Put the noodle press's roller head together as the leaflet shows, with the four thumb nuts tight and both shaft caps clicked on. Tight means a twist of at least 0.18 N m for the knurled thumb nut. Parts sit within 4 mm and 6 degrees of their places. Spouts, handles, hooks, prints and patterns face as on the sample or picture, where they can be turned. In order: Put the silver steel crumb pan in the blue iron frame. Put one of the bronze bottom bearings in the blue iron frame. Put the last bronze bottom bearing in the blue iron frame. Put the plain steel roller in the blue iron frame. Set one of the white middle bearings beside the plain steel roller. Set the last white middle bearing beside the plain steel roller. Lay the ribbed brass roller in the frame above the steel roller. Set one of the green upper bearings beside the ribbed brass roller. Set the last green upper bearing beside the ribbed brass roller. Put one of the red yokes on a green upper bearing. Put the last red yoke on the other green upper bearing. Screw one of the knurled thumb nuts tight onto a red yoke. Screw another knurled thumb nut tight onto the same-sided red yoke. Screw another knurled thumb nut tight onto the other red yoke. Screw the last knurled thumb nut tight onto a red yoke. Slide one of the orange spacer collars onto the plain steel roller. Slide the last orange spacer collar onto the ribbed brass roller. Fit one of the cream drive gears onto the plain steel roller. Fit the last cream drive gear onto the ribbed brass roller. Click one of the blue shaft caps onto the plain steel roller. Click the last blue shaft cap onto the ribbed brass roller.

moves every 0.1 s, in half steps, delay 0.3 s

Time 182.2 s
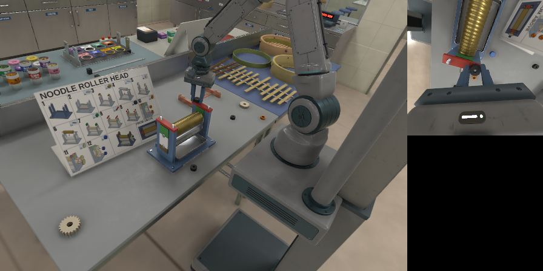C539 R510638468501600500413501549025e562514440

hold
hold
R500500500500544500500
R500500500500590500500
R500500500500606500500e485498481
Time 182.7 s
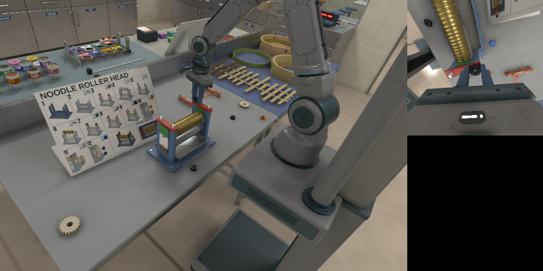C539 R510638468500600500438501578025e560513438

R500500500500600500500
R500500500500564500500
hold
hold
R500498500498500499500
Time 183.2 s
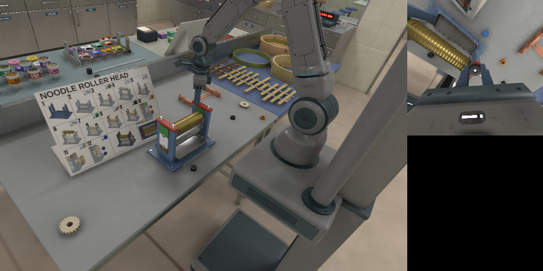C539 R510638468500600500505500600025e557513433

hold
R500498500500500500500
hold
hold
R500498500500500500511
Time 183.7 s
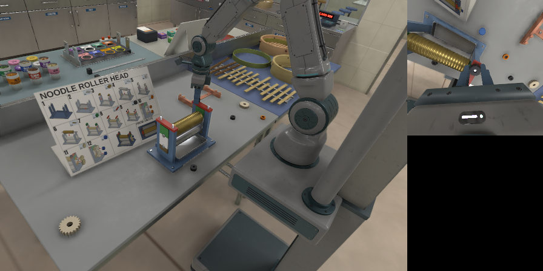C539 R510638468501600500515500599025e556513433

hold
hold
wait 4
R500502500500456500500
R500502500500410500500
R502500501500394500500
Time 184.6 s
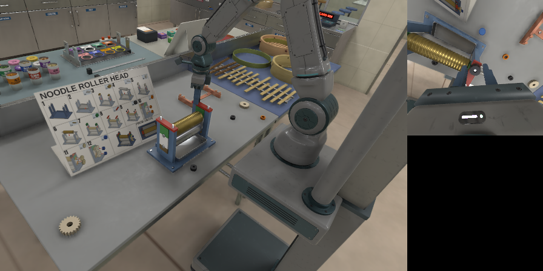C539 R510638468501600500515500599036e556513433

R502498501500394500500e520502526
R500500500500394500500
R500500500500394500500
R500500500500394500500
R500500500500394500500
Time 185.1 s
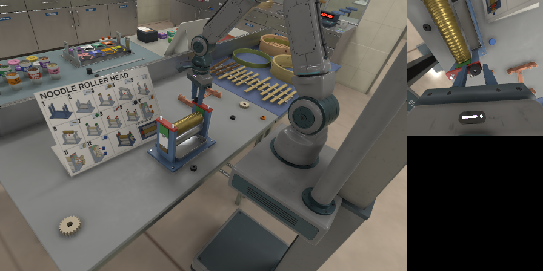C539 R510638468501600500437501578036e560513437

R500500500498394499500e522508531
R500500500498394499500
R500500500499396502500
R500500500499396502500
R500500500500394500500e521512533
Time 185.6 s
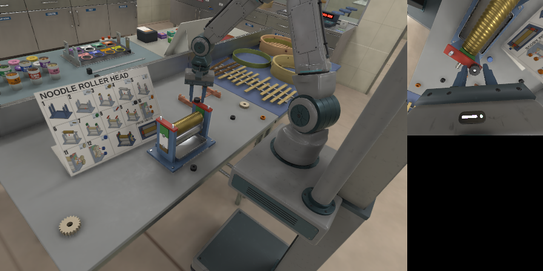C539 R510638468501600500401501488036e565515444

R500500500500394500500
R500502500500394500500
R500500500500394500500
R500500500500394500500e524520537
R502500501500394500500
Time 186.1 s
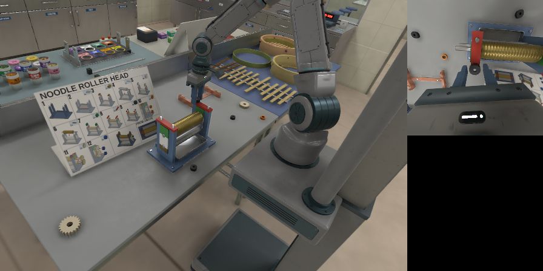C539 R510638468501600499456500410036e571517452

R502500501500394500500
R500500500500394500500e523526539
R498500499500396500500
R500500500500396500500
R500500500500394500500e525534539
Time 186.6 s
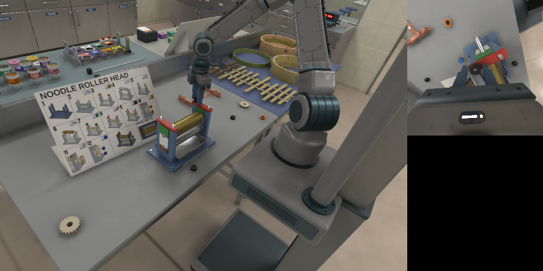C539 R510638468501600500553499415036e577523461

R501500498500394500500
R502500501499394502500
R500500500500394500500
R500502500500394500500e516542535
R500502500500394500500
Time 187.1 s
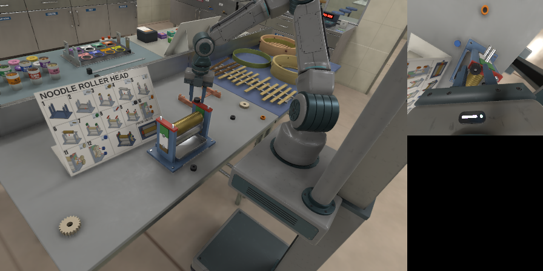C539 R510638468500600500600500509036e584533474

R500500500500394500500
R500500500500394500500e514542530
R500500500500394500500
R500500500500402500500
R501500498500440500500
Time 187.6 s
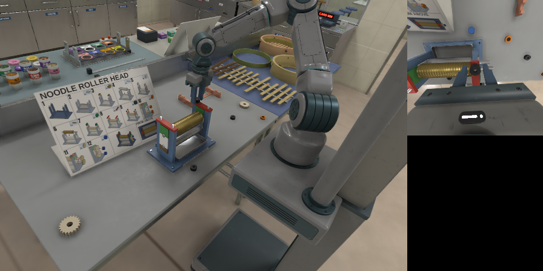C539 R510638468501600500545500589036e589544482

R500500500500478500500
hold
R500500500500500500479
hold
hold
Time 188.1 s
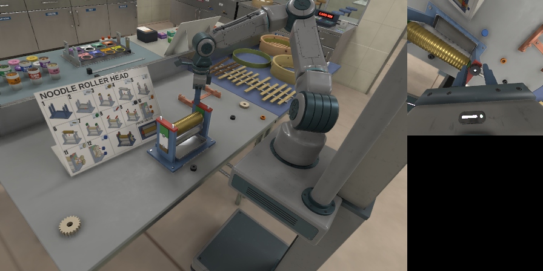C539 R510638468501600500499500600036e590548485

hold
R500500500500508500500
R500500500500546500500e496490494
R498500499500586500500
R498500499500604500500
R498500499500608500500
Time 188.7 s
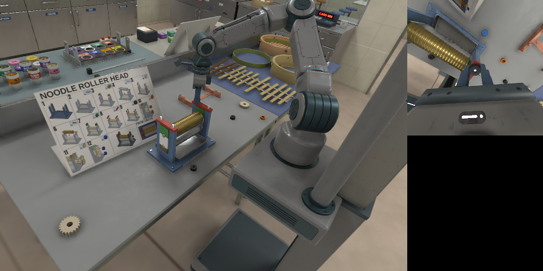C539 R510638468501600500502500600025e590548485

R498500499500608500500e489464474
R498500499500600500500
R498500499500562500500
R498500499500522500500
hold
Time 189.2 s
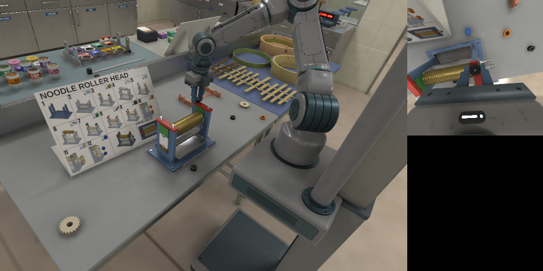C539 R510638468501600500586500551025e586537477

hold
R498500499500544500500
R498500499500588500500
R498500499500606500500e482466469
R498500499500608500500
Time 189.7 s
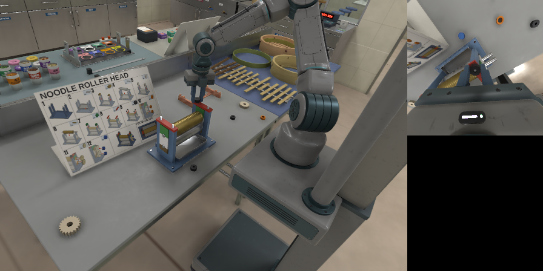C539 R510638468501600500594499534025e586536476

R498500499500606500500
R498500499500600500500
R498500499500562500500
R498500499500522500500
hold
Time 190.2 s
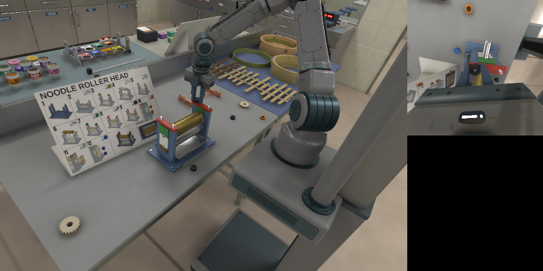C539 R510638468500600500577499436025e579525465

hold
R498500499500544500500e491494491
R498500499500588500500
R498500499500604500500
R498500499500606500500
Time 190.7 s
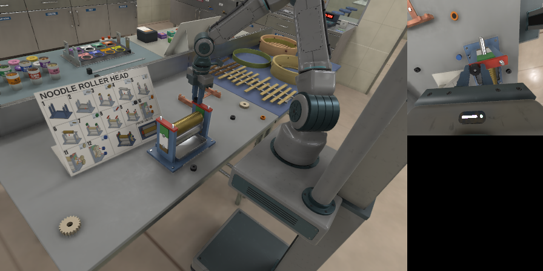C539 R510638468500600500560499420025e578524463

R498500499500608500500
R497500501498600499500e480488472
R497500501500562500500
R497500501500522500500
hold
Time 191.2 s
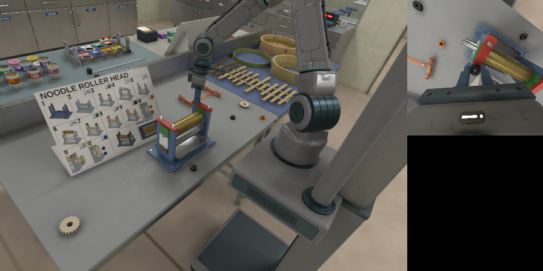C539 R510638468500600500466500406025e571518453

hold
R497500501500546500500
R497500501500592500500
R498500499500608500500e480490472
R501500498500610500500
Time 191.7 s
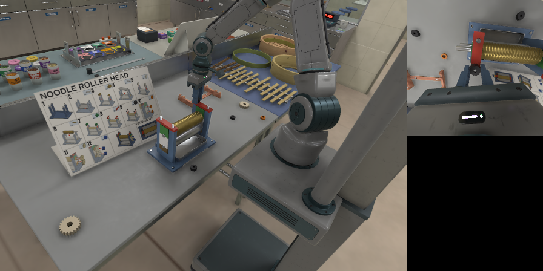C539 R510638468501600500450500413025e571518452

R499498497500608500500
R499498497500602500500
R498498499500564500500
R498500499500524500500
hold
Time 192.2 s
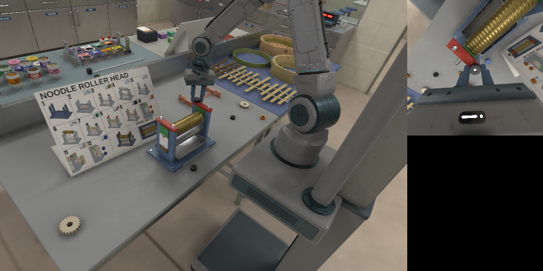C539 R510638468501600500401501489026e565515445

hold
R498500499500546500500
R498500499500590500500e489496486
R498500499500608500500
R497500501500608500500
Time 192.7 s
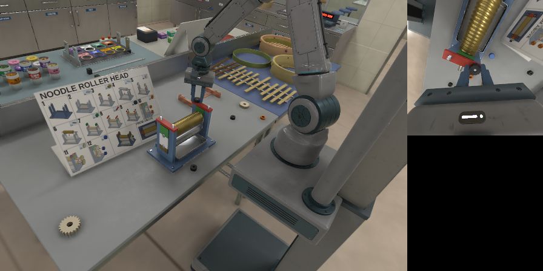C539 R510638468501600500402501518025e564514442

R499500502500610500500
R500500500500602500500
R500500500500564500500
hold
hold
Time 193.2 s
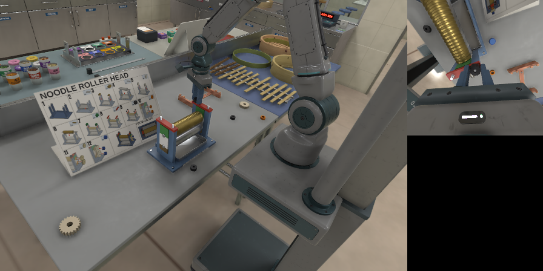C539 R510638468501600499456501590025e559513437

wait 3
R503500499
hold
hold
R503500499500500500511
hold
hold
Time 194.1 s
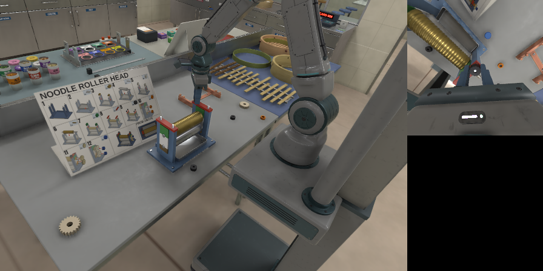C539 R510638468501600499483501599025e558513435

hold
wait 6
R498500499500456500500
R498500499500408500500
R499500502500392500500e521504529
R501500503500392500500
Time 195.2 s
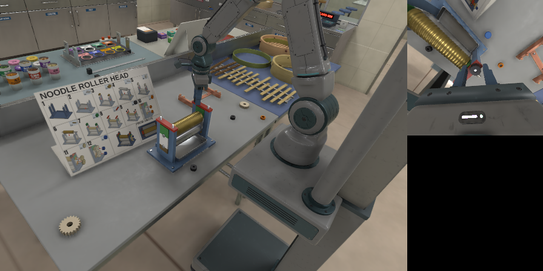C539 R510638468501600500483501599036e558513435

R502500501500390500500
R501500498500390500500
R500500500500390500500
R500500500498390499500e523508534
R500500500498392499500
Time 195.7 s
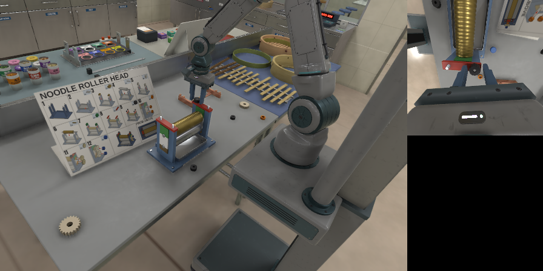C539 R510638468501600500406501533036e563514442

R500500500499392502500
R500500500499390502500
R500500500500390500500e523514534
R500502500500392500500
R500500500500392500500
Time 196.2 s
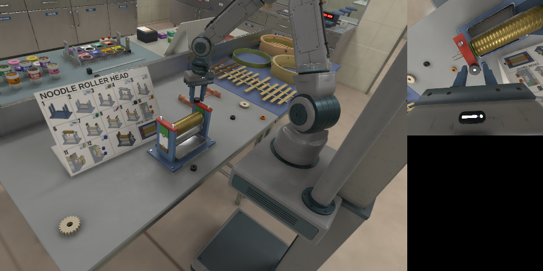C539 R510638468501600499417500444036e568516449

R500500500500390500500e524520537
R500500500500390500500
R500500500500392500500
R500500500500392500500e524528541
R500500500500390500500
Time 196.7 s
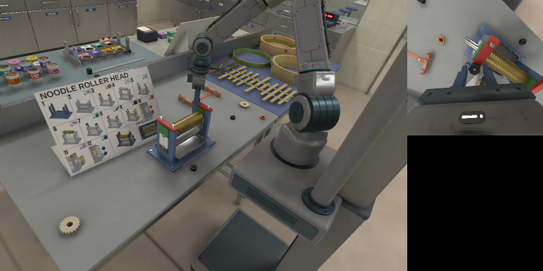C539 R510638468501600500517499401036e576522460

R502500501499390502500
R501500498500392500500
R500500500500392500500e520538539
R499500502500390500500
R500502500500390500500
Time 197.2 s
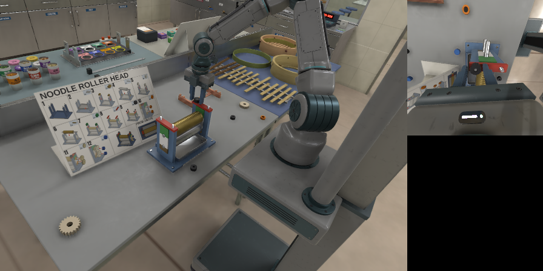C539 R510638468501600499593499464036e582530470

R501500498500390500500e518542536
R499500497500392500500
R499500502499392502500
R500500500500390500500e514544530
R500500500500390500500
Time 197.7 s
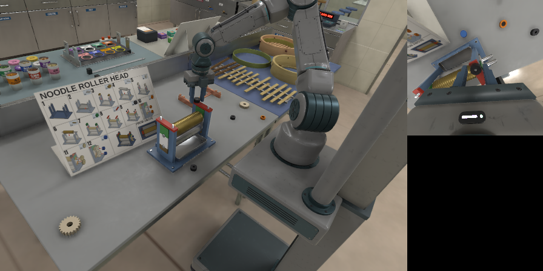C539 R510638467501600500578499563036e587541480

R500502500498398499500
R500502500500436500500
hold
hold
R500500500500500500479
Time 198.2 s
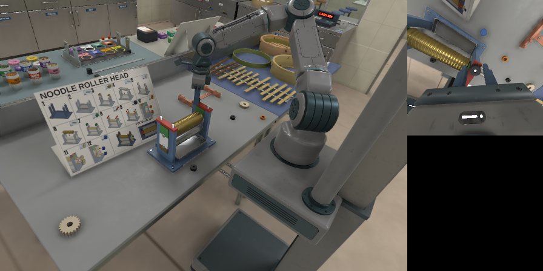C539 R510638468501600500499500600036e590550486

hold
hold
hold
R501498498500508500500
R501498498500546500500
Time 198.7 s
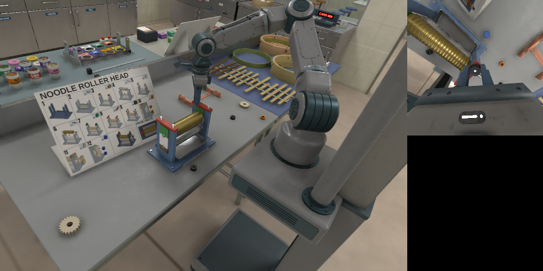C539 R510638468501600500488500599025e590550486

R501498498500586500500e495474484
R501498498500606500500
R501500498498612499500
R499498497500610500500
R498498499500602500500e487464473
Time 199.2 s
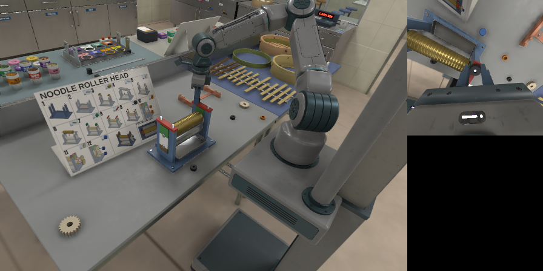C539 R510638468501600500520500598026e589547484

R499498497500564500500
R499498497500524500500
hold
hold
R498500499500546500500
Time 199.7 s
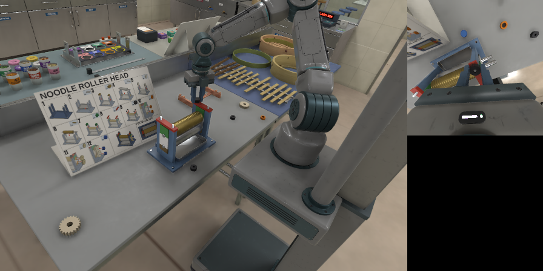C539 R510638468501600500589499545025e586538478

R499500497500590500500
R498498499500608500500e483464467
R498498499500610500500
R497500501500610500500
R498500499501602498500e477470466
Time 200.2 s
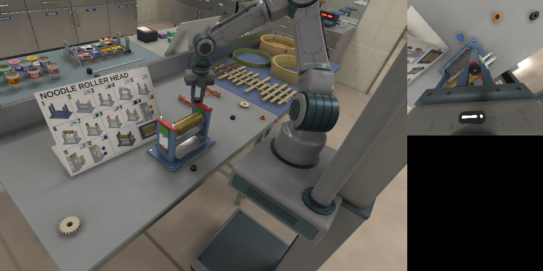C539 R510638468501600499599499514026e584534474

R497498501501564498500
R501498503500524500500
hold
hold
R501500503501546498500
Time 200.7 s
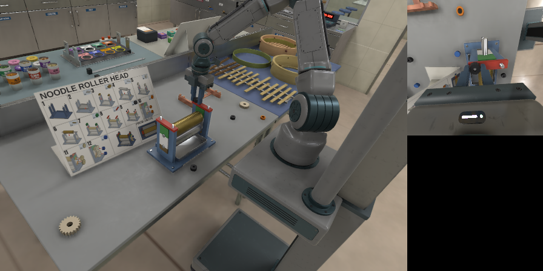C539 R510638467501600499574499433025e579526466

R501500503501592498500
R502500501500608500500e479474462
R500500500500608500500
R501500498500610500500
R499500497500602500500e480484469
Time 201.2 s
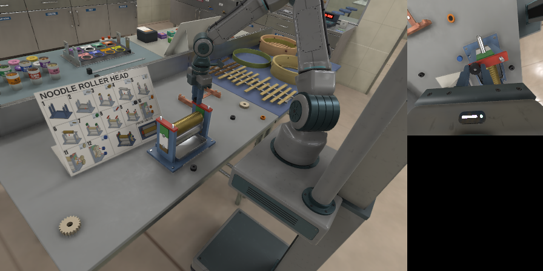C539 R510638468501600500546499411025e577523462

R501500498498564499500
R501500498
R501500498500506500500
hold
hold
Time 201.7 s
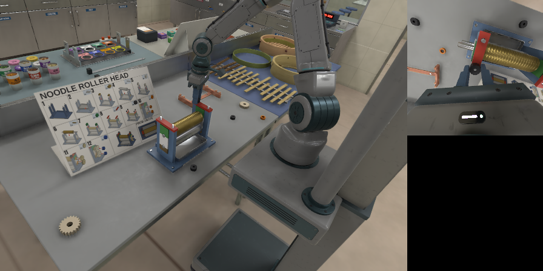C539 R510638468501600500462500408025e572519454

R501500498500546500500
R501500498500592500500
R499498497498608499500
R498498499500608500500
R498500499500610500500e482492473
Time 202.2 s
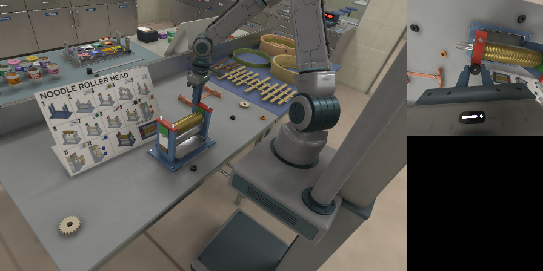C539 R510638468500600500448500415026e571518453

R499500497500602500500
R496498498500564500500
hold
R497498501500504500500
hold
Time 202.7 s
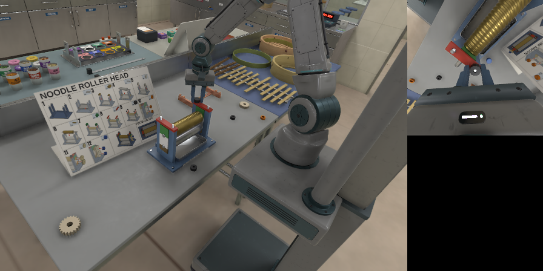C539 R510638468501600500400501497026e565515445

R497498501500508500500
R497498501500544500500
R498498499500584500500
R498500499500604500500
R498500499502610501500
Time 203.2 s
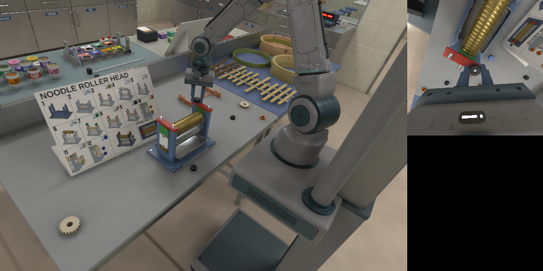C539 R510638468501600499400501510025e564515444

R499500502500610500500e484496478
R499498502500602500500
R500498500500564500500
R500500500501522498500
hold
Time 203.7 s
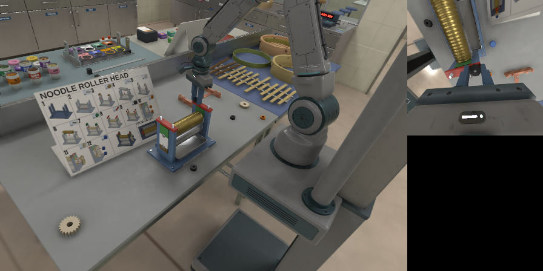C539 R510638468501600499446501584026e560514437

R500500500500502500500
R500500500500502500511
hold
hold
hold
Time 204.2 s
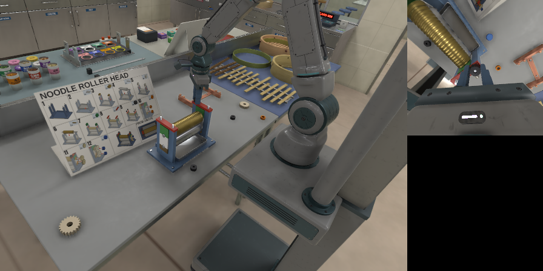C539 R510638468501600500472501596030e558513436

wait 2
R500480500
R502464501500494500520
R512464508500474500500
R520476517500452500500
R533492528500434500500
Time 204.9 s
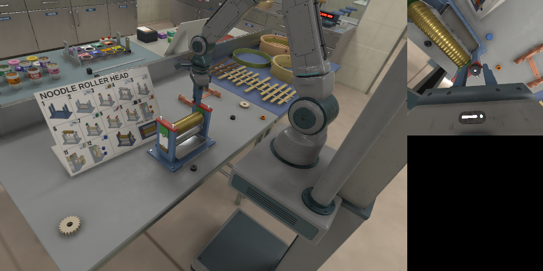C539 R510635468501600500472500596041e560512434

R543504535500426500500e535500529
R548512538500424500500
R547514540498424499500
R545516539498424499500
R545518539500424500500
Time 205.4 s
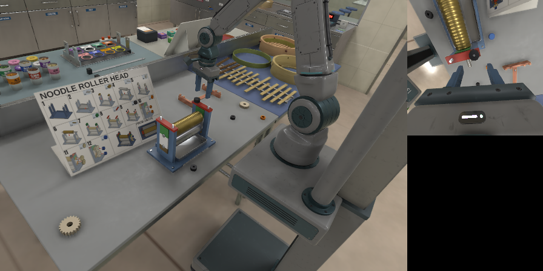C539 R518632474501600500427501568056e569511438

R548518538500424500500
R548516538500422500500
R546516537500422500500
R545518539500424500500e541514539
R545520539500424500500
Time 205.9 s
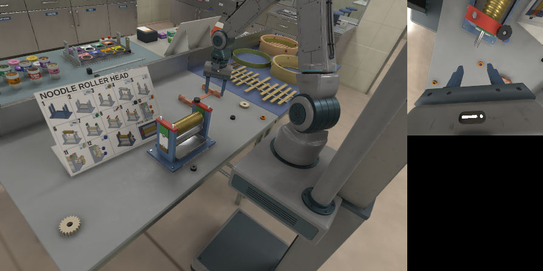C539 R530636483501600499400501510056e575513445

R545520539500424500500
R545522536500424500500
R543522535500424500500
R543526535500424500500
R543530535500424500500e550532539
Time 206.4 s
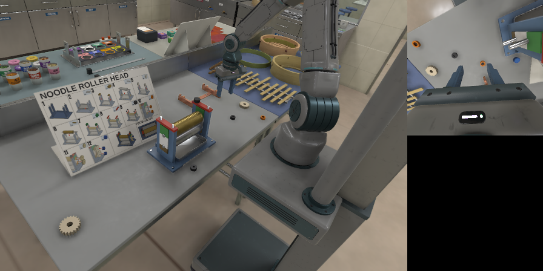C539 R542641494501600499420500441056e586517455

R539534533500422500500e551536541
R538538531500422500500
R530544524500424500500
R522552518500424500500
R514558512500424500500
